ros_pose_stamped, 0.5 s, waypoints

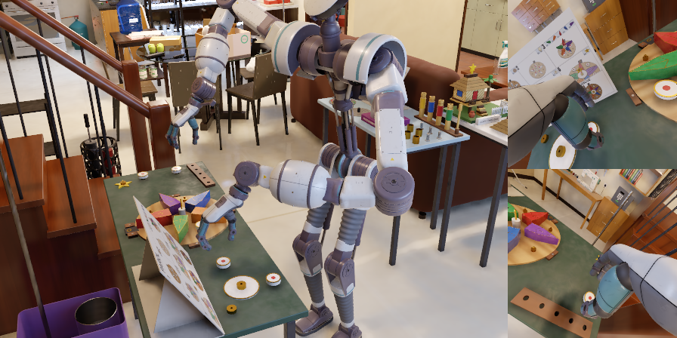R 379 -541 965, 0 1 -100, 98 -21 0, 66, tips 21 15 154, 30 101 155, 6 101 154. L 653 82 885, 0 1 -100, -98 22 0, 66, tips 22 -15 153, 30 -101 155, 6 -101 154. Camera 1435 1262 1819, -56 -70 -43, -77 64 -3
right_pose: {position: {x: 0.3792, y: -0.5406, z: 0.9649}, orientation: {x: -0.779, y: -0.627, z: -0.002, w: 0.002}}
right_gripper: {position: 0.0658}
right_thumb: {thumb_x: 0.0212, thumb_y: 0.0146, thumb_z: 0.1535}
right_index: {index_x: 0.0302, index_y: 0.1008, index_z: 0.1546}
right_middle: {middle_x: 0.0058, middle_y: 0.1008, middle_z: 0.1543}
left_pose: {position: {x: 0.6534, y: 0.0817, z: 0.8849}, orientation: {x: -0.624, y: 0.781, z: 0.005, w: 0.004}}
left_gripper: {position: 0.0657}
left_thumb: {thumb_x: 0.0217, thumb_y: -0.0149, thumb_z: 0.1530}
left_index: {index_x: 0.0300, index_y: -0.1010, index_z: 0.1545}
left_middle: {middle_x: 0.0058, middle_y: -0.1010, middle_z: 0.1543}

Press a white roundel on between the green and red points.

right_pose: {position: {x: 0.3795, y: -0.5407, z: 0.9645}, orientation: {x: -0.778, y: -0.628, z: -0.001, w: 0.004}}
right_gripper: {position: 0.0662}
right_thumb: {thumb_x: 0.0213, thumb_y: 0.0140, thumb_z: 0.1535}
right_index: {index_x: 0.0302, index_y: 0.1010, index_z: 0.1547}
left_pose: {position: {x: 0.6627, y: 0.1169, z: 0.8561}, orientation: {x: -0.587, y: 0.810, z: 0.002, w: -0.003}}
left_gripper: {position: 0.0662}
left_thumb: {thumb_x: 0.0218, thumb_y: -0.0143, thumb_z: 0.1538}
left_index: {index_x: 0.0299, index_y: -0.1007, index_z: 0.1546}
left_middle: {middle_x: 0.0053, middle_y: -0.1012, middle_z: 0.1547}
